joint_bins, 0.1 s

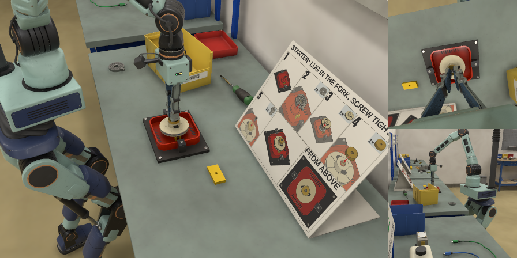R joints 90 23 42 116 -21 49 -26, 276 -340 86, 0 0 -100, 17 99 0, 9. Torso joints 327. Base. Camera -156 -1090 729, 43 65 -63, 83 -55 0

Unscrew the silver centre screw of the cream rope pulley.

136 130 138 130 122 128 89 13 128 128 128 128
